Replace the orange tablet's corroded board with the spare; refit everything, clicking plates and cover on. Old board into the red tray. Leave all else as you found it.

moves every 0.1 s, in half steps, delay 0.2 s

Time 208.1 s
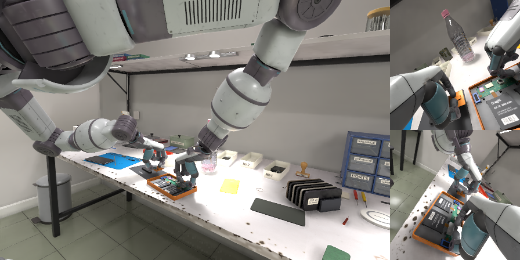C508 R492583433498600502435497576005t523539633i527575635m509555580e550442354 L457578466511599511439516422000t524455633i527429636m509444579e328555475

R496504504493500504500
R497506503492502506500
R499506501
R500506500
R500504500
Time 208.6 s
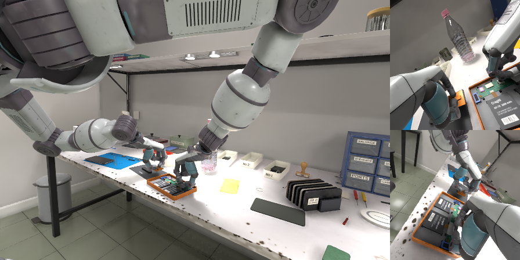C508 R491584434495600496435500576005t523539633i527575635m509555580e550442357 L457578466511599511439516422000t524455633i527429636m509444579e328555475

hold
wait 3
Rt502507498i501493497m500501499
hold
hold
R500506500
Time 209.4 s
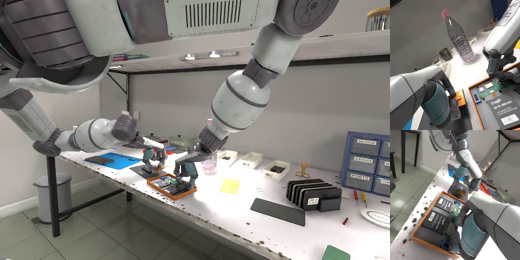C508 R491584434495600496435500576005t523539633i527575635m509555579e550443357 L457578466511599511439516422000t524455633i527429636m509444579e328555475

R500512500
R500518500
R500524497
R500528497 Li501506498
R500530497
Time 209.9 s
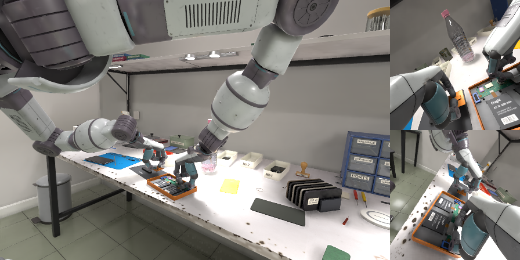C508 R491585434495600496435499576006t524539633i527575635m509556579e550443358 L457578465511599511439516422000t524455633i527429636m509444579e328555475

R501524496
R501518496
R501510496
R500502497
R500500497
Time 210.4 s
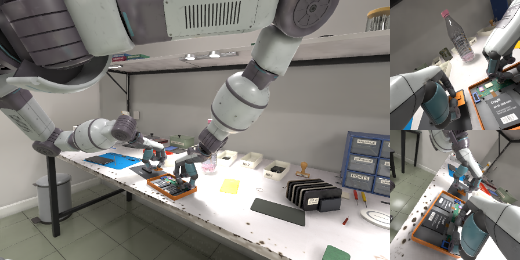C508 R491585434495600497435499576007t524538632i527575634m509556579e551444358 L457578465511599511439516422000t524455633i527428637m509444579e328555475

R501498499
R500498500
R500496500
hold
hold
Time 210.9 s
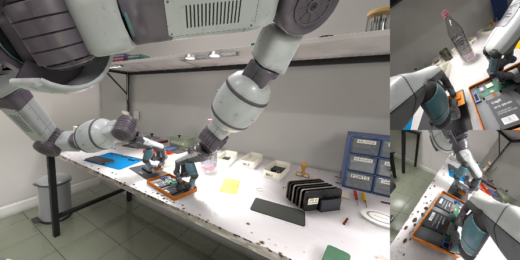C508 R491585434495600496435500576006t524539634i527575635m509556579e550443357 L457578466511599511439516422000t524455633i527428637m509444579e328555475

hold
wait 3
R500500500
R500504500
hold
hold
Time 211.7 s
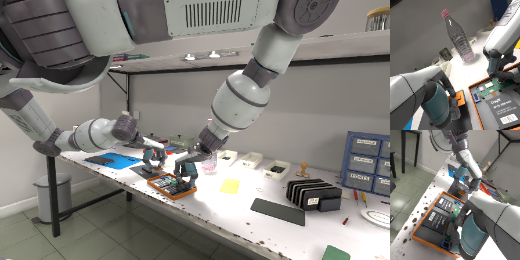C508 R491584434495600496435500576006t524539634i527575636m509556579e550443357 L457578466511599511439516422000t524455633i527428637m509444579e328555475

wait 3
R500506500
R500510500
R500514500
R500520500
R501524499
R500528497
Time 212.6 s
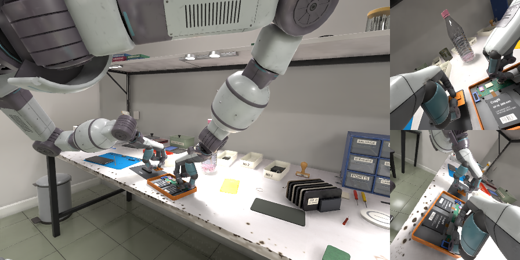C508 R491585434495600496435499576006t524539633i527574635m509556579e550443358 L457578465511599511439516422000t524455633i527428637m509444579e328555475

R500532497
R500534497
R500528497
R500522497
R500514497
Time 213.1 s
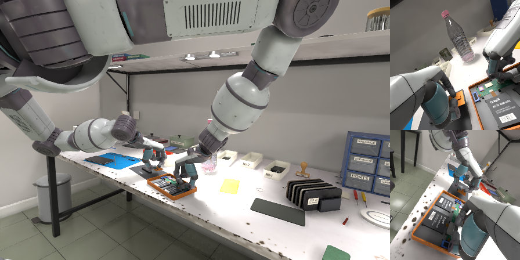C508 R491585434495600497436499577007t524538631i527574633m509556579e551444358 L457578465511599511439516422000t524455633i527428637m509444579e328555475

R500508497
R500502497
R499498499
hold
R500500500
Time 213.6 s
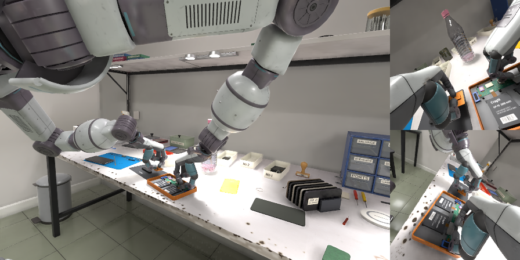C508 R491585434495600496436500576006t524539633i527575635m509556579e550443358 L457578466511599511439516422000t524455633i527428637m509444579e328555475

hold
hold
Li501507496
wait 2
R500500500
R500498500
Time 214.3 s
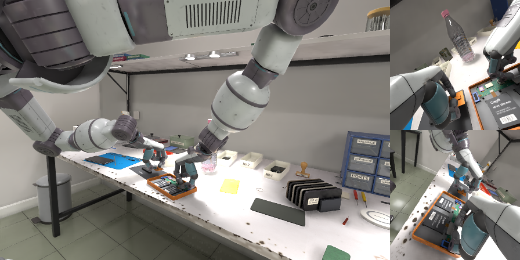C508 R491585434495600496435500576006t524539634i527575636m509556579e550443358 L457578466511599511439516422000t524455633i527428637m509444579e328555475

R500496500
hold
R500496500
hold
hold
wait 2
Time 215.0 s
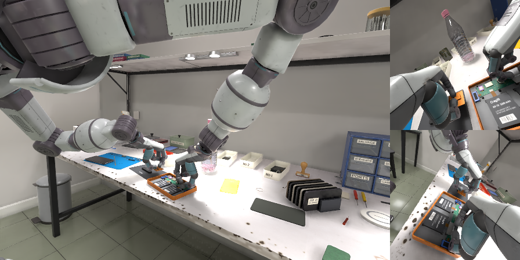C508 R491584434495600496435500576006t524539634i527575636m509556579e550442358 L457578466511599511439516422000t524455633i527428637m509444579e328555475

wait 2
R500502500
R500504500t500505498i501495498
R500504500t500502499i500498499
Rt500499500i500501500
hold
Rt500498500i500502500
hold
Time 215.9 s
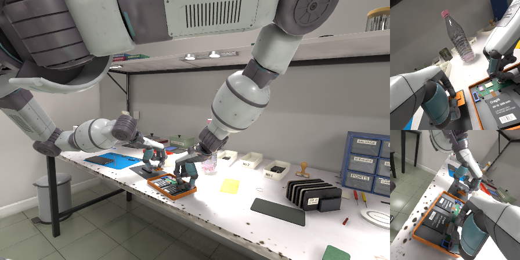C508 R491585434495600496435500576007t524539634i526576636m509556579e550443358 L457578466511599511439516422000t524455633i527428637m509444579e328555475

Rt500496500i499503500
Rt500497500i499503500m500500501
hold
Rt500500501i500502500
Rt500501500
R499494499
R499488499 Lt500494498
R500476500m500499504e497486489
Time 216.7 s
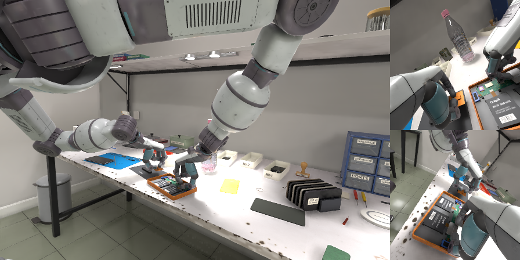C508 R492585434495600496435500576012t524536634i526580636m509556580e550443358 L457578466511599511439516422000t524455633i527428637m509444579e328555475

R503468497m500498508 L501500499
R520468483500502500500m500498509 L507500493
R540472463501504499500m500499508 L514502489
R557476449503504497500m500500505 L523502483
R564478442503504497500m500500504 L527502479501500499500
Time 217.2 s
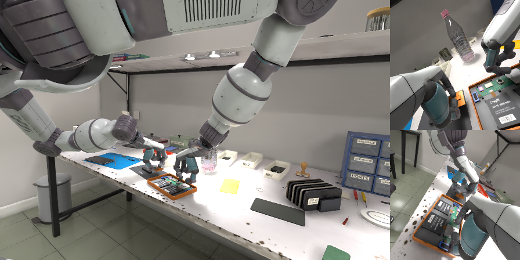C508 R493579433495600496436500577010t524536634i526580636m509554587e550439353 L458578465511599511439516422000t524455633i527429636m509444579e329555475

R562482441501506499500 L525502477
R559482443501506499500e484490411 L524504479e527506493
R558482448500504497500e482478431 L524504482500500497500e525506494
R558482451500504497500e479472442 L524504482e524506493
R557484449500504497500e479474445 L524504482
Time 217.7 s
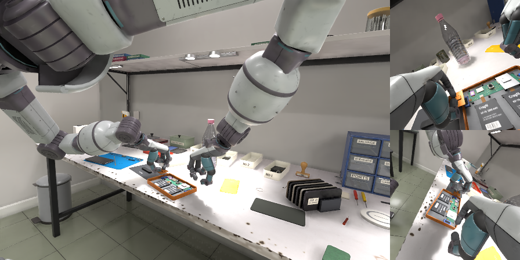C508 R508573418496600500439498580010t524536634i526580636m509554593e548438325 L464579460512599511439516422000t524455633i527429636m509444579e336558473

R557482449501504496500e477476443 L527500479
R548486455501504499500e480484452 L527504479
R534490469e486488469 L528504477500502497500
R517496483499502499500e492490486 L525506480
R507498493e496492496 L523506483
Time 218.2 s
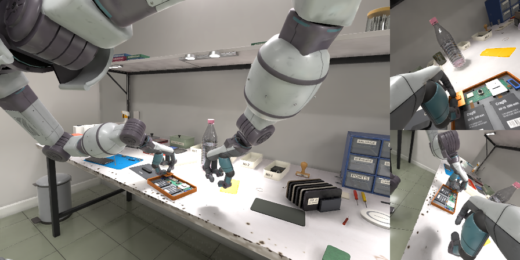C508 R522569406498600502442497582010t524536634i526580636m509554593e542434309 L471580455513599511439517422000t524455633i527429636m509444579e344559470

Re499494501 L516508487
L507510493
L503510497
hold
L500502500
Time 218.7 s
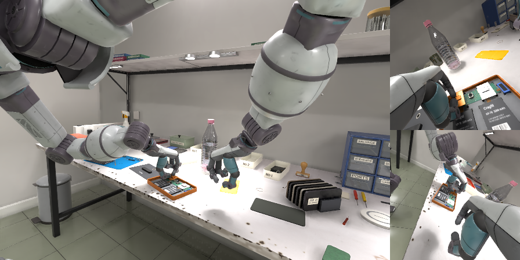C508 R524568404498600502443497582010t524536634i526580636m509554593e541432307 L476582451514598511439517423000t524455633i527429636m509444579e348561468

hold
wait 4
L501500499500500503500
L501500499497500506500
L501502499496500510500
L501502501496500513500
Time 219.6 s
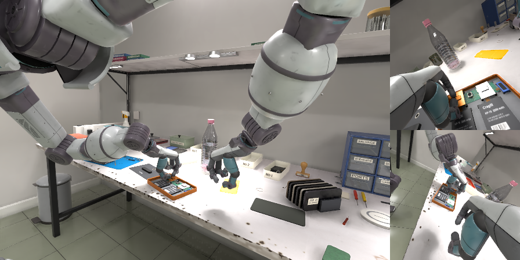C508 R524568404498600502443498582010t524536634i526580636m509554593e541432307 L476583451513598511439517423000t524455633i527429636m509444579e349562468

L503502500497502508500
L501504499
L500504500499500501500
hold
hold
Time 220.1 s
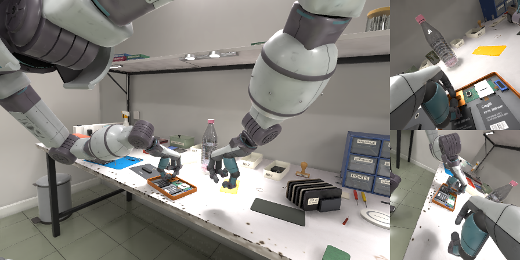C508 R524568404498600502443498582010t524536634i526580636m509554593e541432307 L476584451507599508437511423000t524455633i527429636m509444579e352561468

hold
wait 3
L499498499500498500500
L499496499
L500498500500496500500
L499500501
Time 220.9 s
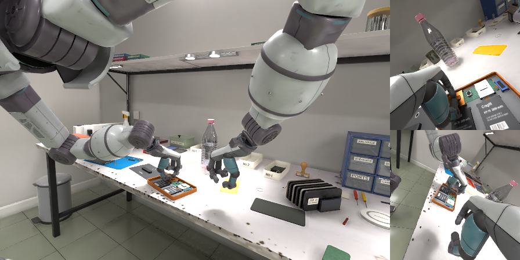C508 R524568404498600502443498582010t524536634i526580636m509554593e541432307 L476584451506600508438510422000t524455633i527429636m509444579e352561467

hold
hold
L500502500
hold
hold
